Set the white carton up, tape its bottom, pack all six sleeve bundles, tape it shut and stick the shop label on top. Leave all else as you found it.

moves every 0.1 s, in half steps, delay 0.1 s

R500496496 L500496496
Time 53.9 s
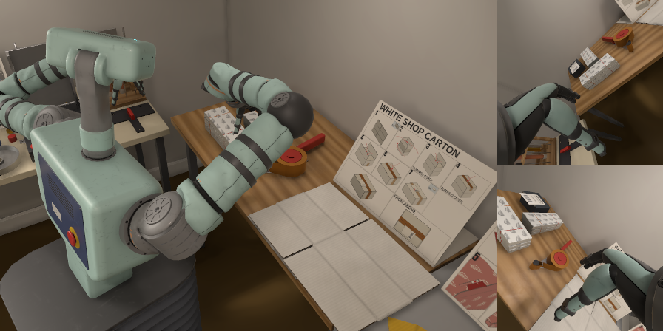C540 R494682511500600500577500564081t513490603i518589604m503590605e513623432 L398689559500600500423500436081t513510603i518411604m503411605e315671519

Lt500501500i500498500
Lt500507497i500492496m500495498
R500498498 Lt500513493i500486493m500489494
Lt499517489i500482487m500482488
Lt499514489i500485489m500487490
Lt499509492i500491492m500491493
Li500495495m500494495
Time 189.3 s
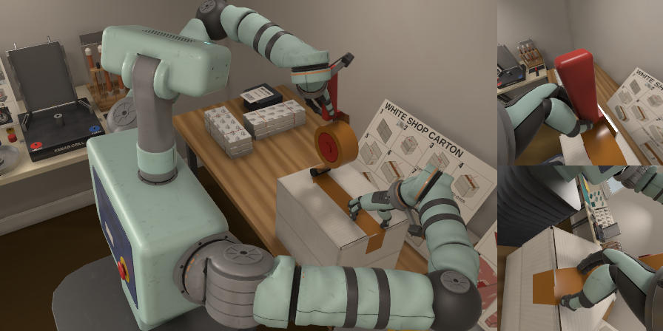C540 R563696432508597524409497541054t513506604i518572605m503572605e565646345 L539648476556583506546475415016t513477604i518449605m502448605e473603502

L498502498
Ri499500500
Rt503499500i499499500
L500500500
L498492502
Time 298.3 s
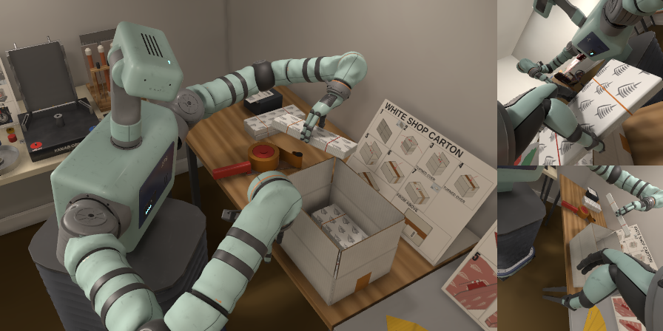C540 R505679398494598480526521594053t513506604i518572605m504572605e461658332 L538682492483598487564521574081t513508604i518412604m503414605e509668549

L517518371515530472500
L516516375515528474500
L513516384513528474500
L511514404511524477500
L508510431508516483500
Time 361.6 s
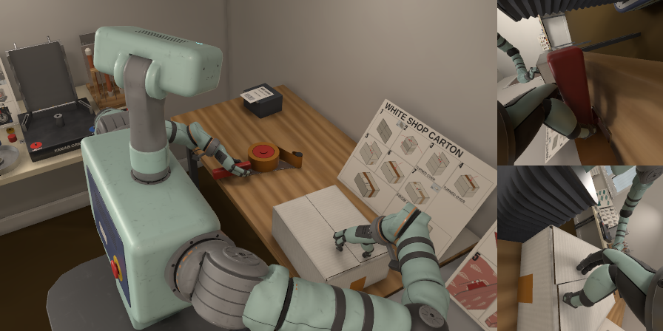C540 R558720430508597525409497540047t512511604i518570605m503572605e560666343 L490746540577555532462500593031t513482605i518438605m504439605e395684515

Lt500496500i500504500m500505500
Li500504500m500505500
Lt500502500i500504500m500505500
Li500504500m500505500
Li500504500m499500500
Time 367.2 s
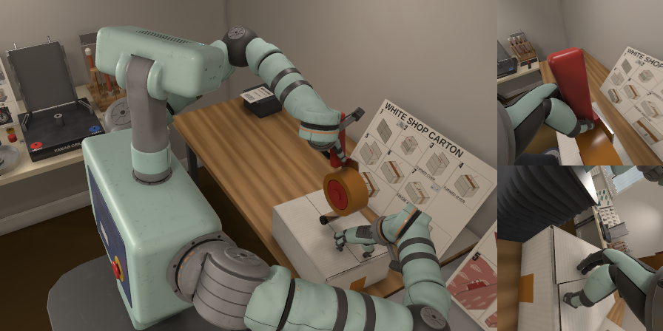C540 R558721430508597525409497540048t511511604i517571605m503572605e560666343 L546669457558582505541476412016t513478604i518450605m502450605e489615491

L500512496e504502496
L498510498e504502496
L498508498e504508500
L498508500498500498500e504508500
L498504500
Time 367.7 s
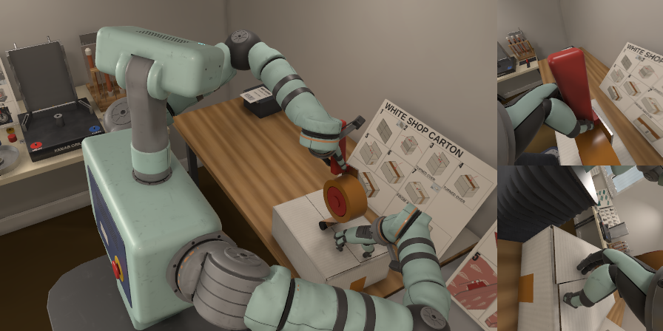C540 R558721430508597525409497540048t511511604i517571605m503572605e560666343 L547673457558581504541475412016t513478604i518450605m502450605e490616490

L496500500
hold
L498498500
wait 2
L498490504
L499482508t505463481m502513493
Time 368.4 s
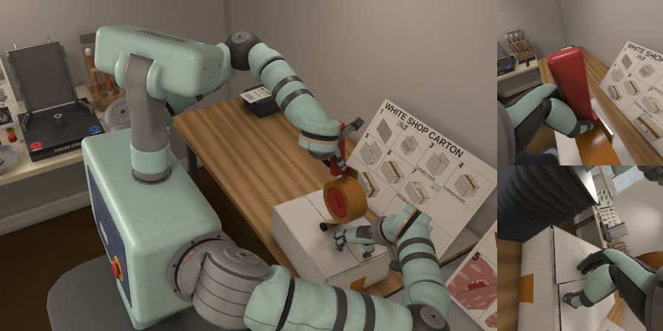C540 R558721430508597525409497540048t511511604i518571605m503572605e560666343 L546674457558581504541475412016t513478604i518450605m502450605e489616491

L499480506
L498486502
L498494500
L498502500
L498510498
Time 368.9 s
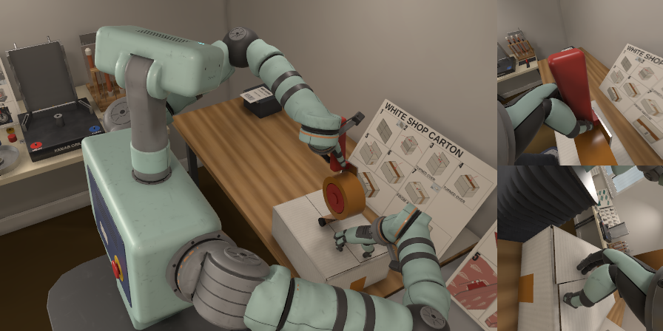C540 R558721430508597525409497540048t511511604i518571605m503572605e560666343 L546671458558581504541475412016t511478604i518450605m501449605e489615491

L498512498
L498506500m503514492
hold
L498500500
hold
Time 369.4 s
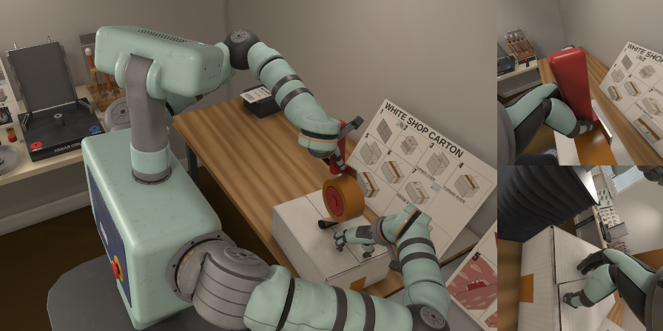C540 R558721430508597525409497540048t511511604i518571605m503572605e560666343 L546674458558581504541475412016t512478604i518450605m504449605e489617491

hold
L499490506
L497482512
L494480515
L490484515
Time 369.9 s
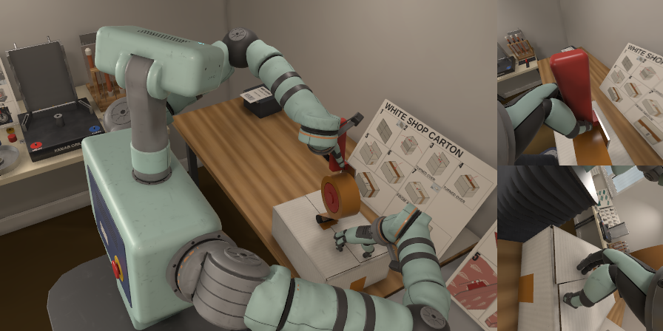C540 R558721430508597525409497540048t511511604i518571605m503572605e560666343 L546672460558581504541475412016t510477604i518450605m505448605e487615493

L488494518t510463481i498521489m500516492
L490502519
L493510513
L495512505
L496506500
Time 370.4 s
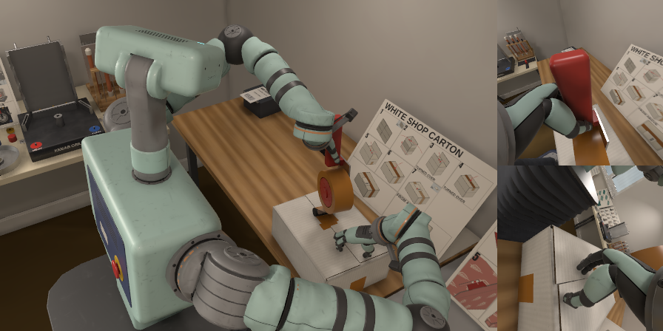C540 R558721430508597525409497540048t511511604i518571605m503572605e560666343 L544674464558581504541475412016t510477604i519451605m507448605e486616496

L498500500t511463481m497517491
hold
hold
L498490500
L496480500t511462480
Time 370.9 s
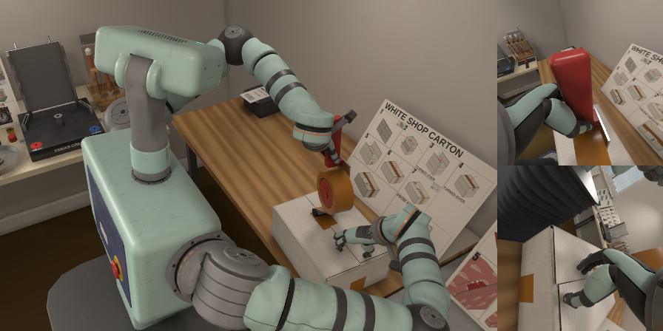C540 R558721430508597525409497540048t511511604i518571605m503572605e560666343 L544674464558581504541475412016t511478604i520451605m509449605e485616496

L491480511
L487486524
L483494528
L485502528
L490510519
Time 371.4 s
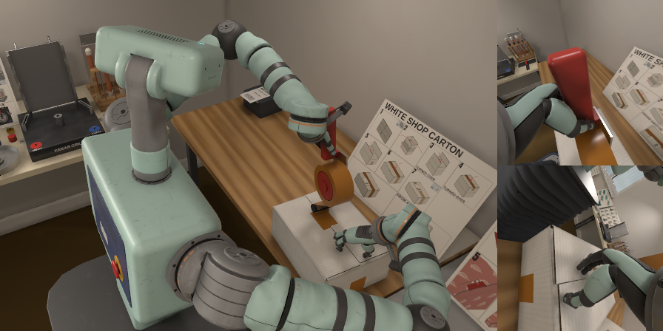C540 R558721430508597525409498540048t511511604i518571605m503572605e560666343 L541672470558581504541475412016t514478604i520450605m509449605e481615501

L493512509t509462480i497521490m496517491
L496506502
Lm498516492
Lm503509495
L498496500i499522489m503506497
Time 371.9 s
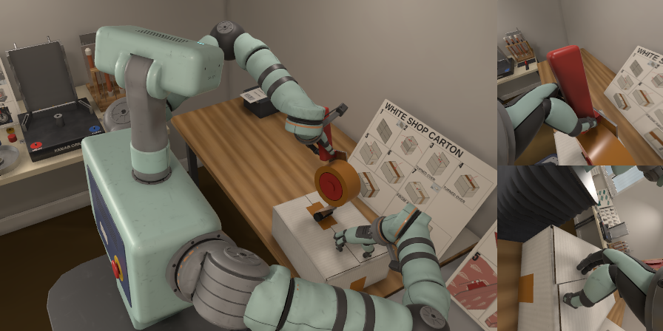C540 R558721430508597525409497540048t511511604i518571605m503572605e560666343 L541674471558581504541475412014t521478604i517450605m504453604e481616502

Lt501462480m500508495
hold
L496496500
Lt501463481
hold
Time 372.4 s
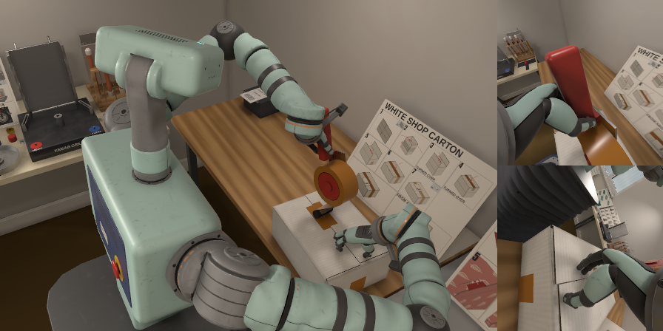C540 R558721430508597525409497540048t511511604i518571605m503572605e560666343 L540675471558581504541475412015t519478604i519449605m502452604e480616502

L498496500
hold
hold
L498490504t501463481m502511495
L497482508
L495482507
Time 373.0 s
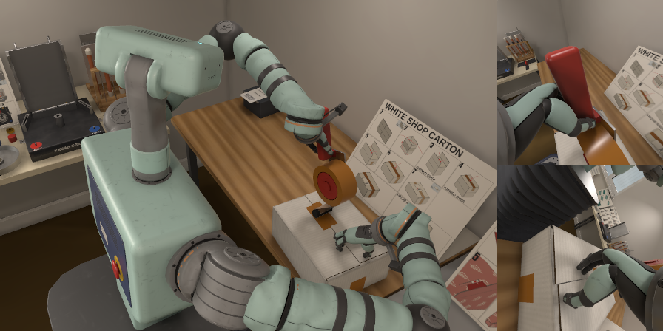C540 R558721430508597525409497540048t511511604i518571605m503572605e560666343 L540674472558581504541475412016t516478604i519449605m503450605e479615503

L495486505m501514493
L496494504
L496502504e501514506
L496510502
L498512500
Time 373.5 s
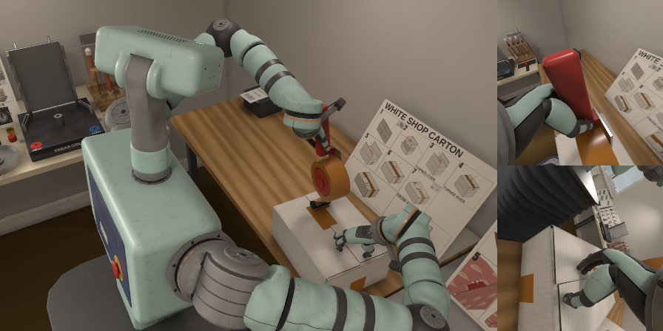C540 R558721430508597525409497540048t511511604i518571605m503572605e560666343 L539673474558581504541475412016t513477604i519449605m503448605e478616504

L498506500
L498506498
hold
hold
L494492501
